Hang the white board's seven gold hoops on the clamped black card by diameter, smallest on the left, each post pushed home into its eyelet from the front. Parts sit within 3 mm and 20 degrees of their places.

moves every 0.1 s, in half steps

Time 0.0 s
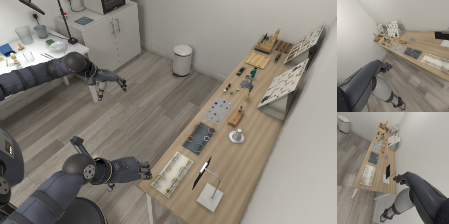C549 R470665322500600500584500555096t515488623i521606624m504606625r487607622l472604602e413610237 L441668422500600500416500445096t515512623i521394624m504394625r487393622l472396602e370662456

hold
R500494500 L500494500
R500480500e500482500 L500480500e500480500
R500464500e500464500 L500464500e500464500
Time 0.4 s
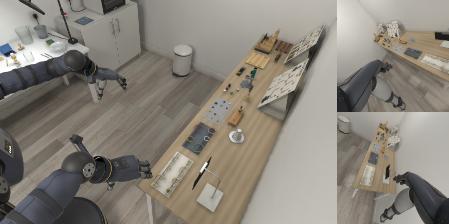C549 R470663322500600500584500555096t515488623i521606624m504606625r487607622l472604602e412609237 L441666422500600500416500445096t515512623i521394624m504394625r487393622l472396602e371660456

R498456501e500456500 L498456501e500458500
R497460499e500460500 L497460499e500460500
R497468499e502464499 L500468500e498466501
R500484500e502480499 L500484500
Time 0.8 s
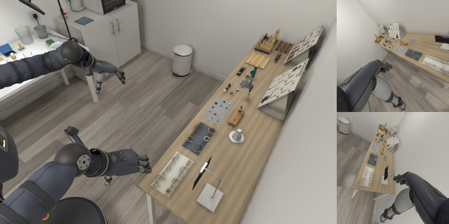C549 R470654322500600500584500555096t515488623i521606624m504606625r487607622l472604602e413600237 L441657422500600500416500445096t515512623i521394624m504394625r487393622l472396602e371651456

hold
hold
hold
hold
hold
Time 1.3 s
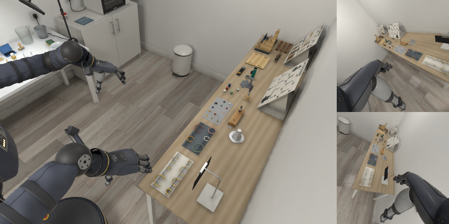C549 R470654322500600500584500555096t515488623i521606624m504606625r487607622l472604602e413599237 L441657422500600500416500445096t515512623i521394624m504394625r487393622l472396602e370651456

B505500508
B514500522
R503502507 B524501538
L509506514 B532501551
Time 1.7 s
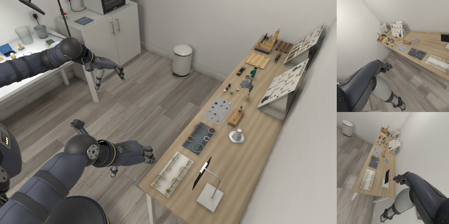C549 R474654332500600501580499560096t515488623i521606624m504606625r487607622l472604602e423599245 L439656430500600501420501440096t515512623i521394624m504394625r487393622l472396602e368651461

B539502561
L502504513 B543503568
R498498505 B544503569
B542503564
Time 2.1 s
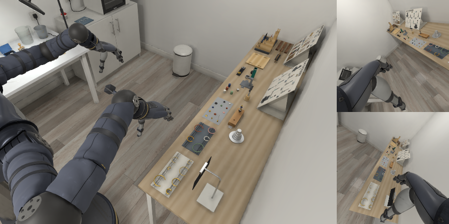C549 R488655374500600500567500574096t515488623i521606624m504606625r487607622l472604602e454599277 L434658463500600500433500426096t515512623i521394624m504394625r487393622l472396602e356651478

B537502557
B530502547
L498498492 B521501533
R498498490 B511501516
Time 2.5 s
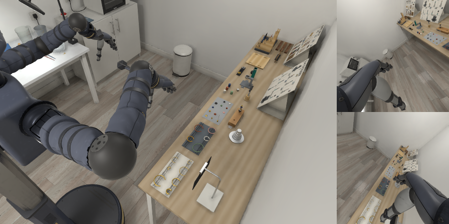C549 R491654404500600499556501583096t515488623i521606624m504606625r487607622l472604602e473599304 L426658484500600500444500417096t515512623i521394624m504394625r487393622l472396602e346651488

R498498487 L499496489 B507500505
B514500504
B526501509
R505504511 L505504511 B538501513
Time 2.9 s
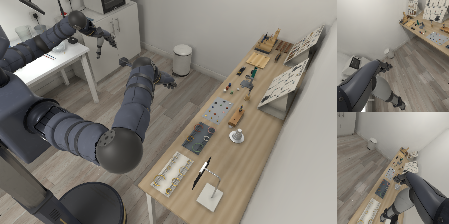C549 R493653410500600501553499585096t515488623i521606624m504606625r487607622l472604602e478599311 L425656489500600501447501415096t515512623i521394624m504394625r487393622l472396602e348651493

B549501514
B556501515
B560501518
B561501519
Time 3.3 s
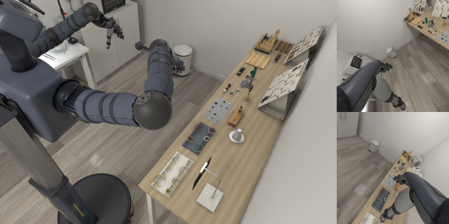C549 R504655440500600500549500587096t515488623i521606624m504606625r487607622l472604602e493599337 L432658516500600500451500413096t515512623i521394624m504394625r487393622l472396602e353651512

B558501519
B552501517
B544501514
B534500510
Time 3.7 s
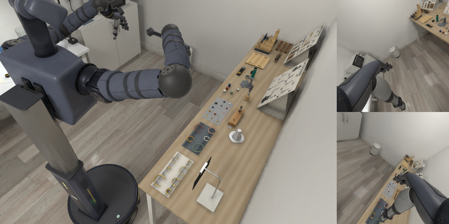C549 R512655467500600500544500590096t515488623i521606624m504606625r487607622l472604602e506599364 L436658539500600500456500410096t515512623i521394624m504394625r487393622l472396602e358651531

B521500506
B508500503
hold
hold
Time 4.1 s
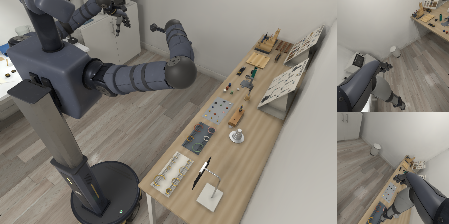C549 R514655473500600500543500590096t515488623i521606624m504606625r487607622l472604602e509599370 L437658544500600500457500410096t515512623i521394624m504394625r487393622l472396602e359651536

hold
hold
hold
hold
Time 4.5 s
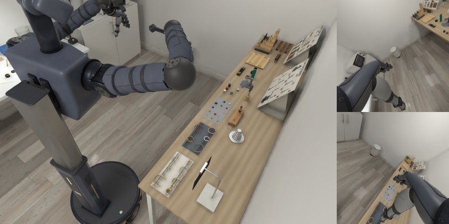C549 R514655473500600500543500590096t515488623i521606624m504606625r487607622l472604602e509599370 L437658544500600500457500410096t515512623i521394624m504394625r487393622l472396602e359651536

hold
hold
hold
hold
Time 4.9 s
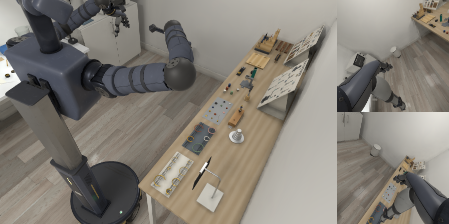C549 R513654472500600500543500590096t515488623i521606624m504606625r487607622l472604602e509599370 L437657543500600500457500410096t515512623i521394624m504394625r487393622l472396602e359651536

Ri499500500m500492500r500498500
Ri497500500m500470494r500475500l501490505
Ri495500500m501447474r501445484l504460505
Ri495500500m502448453r502440459l507438484
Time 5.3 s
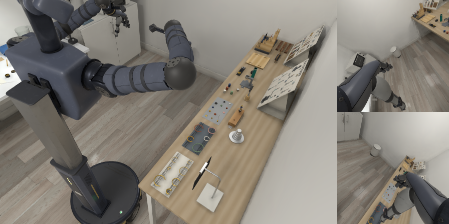C549 R514654473500600500543500590093t515488623i519606624m504586623r487591622l472599605e509599370 L437657543500600500457500410096t515512623i521394624m504394625r487393622l472396602e359651536

Rm502469457r502461446l506448457
Rr502486465l503475456
Rl500497472
Rm500500498r500500498l500500493
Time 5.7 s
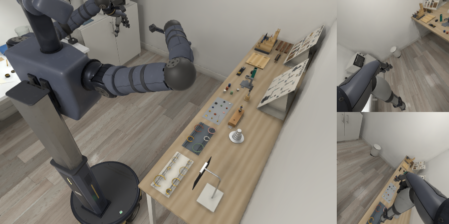C549 R513654473500600500543500590072t515488623i515605624m506543575r490539570l478539564e509599370 L437657543500600500457500410096t515512623i521394624m504394625r487393622l472396602e359651536

Rr500501496l500501496
hold
Rr500500498l501500498
Rr500500499
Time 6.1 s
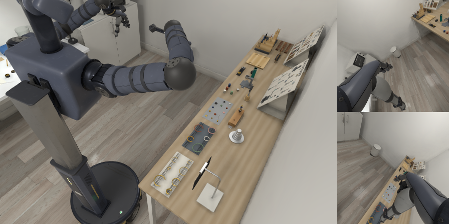C549 R513654473500600500543500590072t515488623i515605624m506544575r490540567l479539560e509599370 L437657543500600500457500410096t515512623i521394624m504394625r487393622l472396602e359651536

hold
hold
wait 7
R501500502
R503500505503498496500
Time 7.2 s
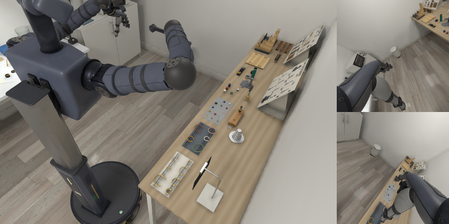C549 R514654473500600500543500590072t515488623i515605624m506544575r490540567l479539560e509599370 L437657543500600500457500410096t515512623i521394624m504394625r487393622l472396602e359651536

R504502509504494494500
R507502514505492491500
R509502520507490488500
R509504524511486486500
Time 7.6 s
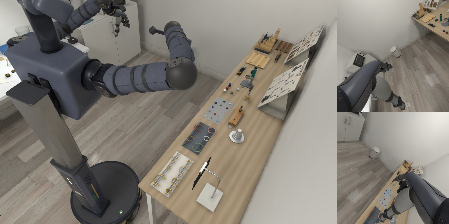C549 R515655476507600504538494592072t515488623i515605624m506544575r490540567l479539560e510600371 L437657543500600500457500410096t515512623i521394624m504394625r487393622l472396602e359651536

R509504529512484483500
R508502532513482481500
R508502536516478477500
R505500539518474476500
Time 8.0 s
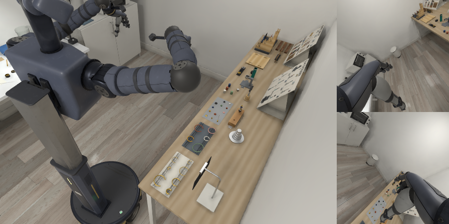C549 R518655485522596518519478596072t515488623i515605624m506544575r490540567l479539560e513604373 L437657543500600500457500410096t515512623i521394624m504394625r487393622l472396602e359651536

R502500541519472474500
R497498541519472471500
R491498542521468470500e519540509
R484498541523466469500e519540507
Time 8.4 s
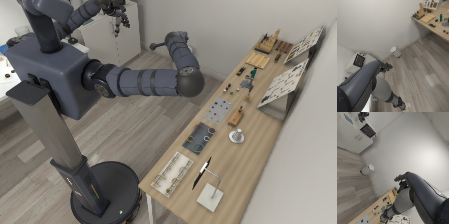C549 R518655495535586538491463592072t515488623i515605624m506544575r490540567l479539560e517611375 L437657543500600500457500410096t515512623i521394624m504394625r487393622l472396602e359651536

R480498538525464468500e517544503
R478498537527462468500e516548506
R479502534528460471500e514550507
R479506530527460474500e514556502
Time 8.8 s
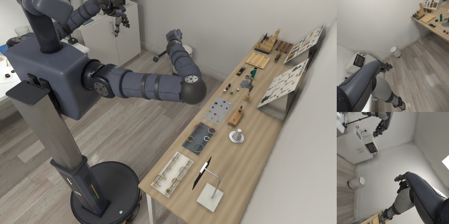C549 R513654504538567564456452576072t515488623i515605624m506544575r490540567l479539560e521620377 L437657543500600500457500410096t515512623i521394624m504394625r487393622l472396602e359651536

R479516521526458475500e512562501
R474530510522458472500
R471544496518458472500
R468558484512456470500e500556491 Le499500498
